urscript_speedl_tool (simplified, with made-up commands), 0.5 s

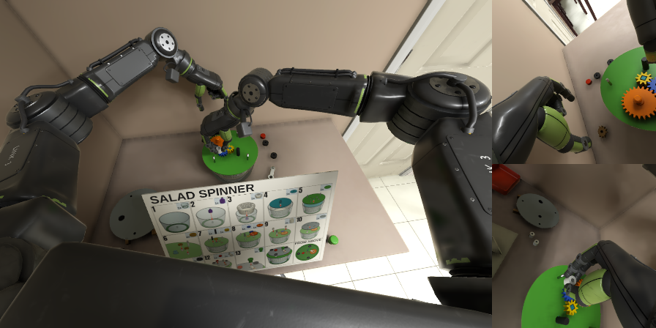R -81 423 339, 0 100 0, -100 0 8, 7, tips 15 34 124, 24 55 125, 6 56 125, -10 43 56, -22 42 51. L -112 411 519, 0 100 1, -98 0 -22, 46, tips 16 -5 125, 15 -88 126, 7 -44 74, -10 -41 66, -21 -39 59. Base. Head 9 56. Camera 605, 0 83 56, 100 0 0

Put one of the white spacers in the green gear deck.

right: speedl(in_tool([0.002, 0.041, 0.025, -0.01, 0.00, -0.05]), a=5)
right: rq_move(255)
right: set_thumb([0.000, 0.000, 0.000])
right: set_index([0.000, 0.000, 0.000])
right: set_middle([0.000, 0.000, 0.000])
right: set_ring([0.000, 0.000, 0.000])
right: set_little([0.000, 0.000, 0.000])
left: speedl(in_tool([0.000, -0.001, 0.000, 0.00, 0.00, 0.00]), a=5)
left: rq_move(132)
left: set_thumb([0.000, 0.000, 0.000])
left: set_index([0.000, 0.000, 0.000])
left: set_middle([0.000, 0.000, 0.000])
left: set_ring([0.000, 0.000, 0.000])
left: set_little([0.000, 0.000, 0.000])
set_base([0.000, 0.000, 0.000])
set_head([0.00, 0.00])
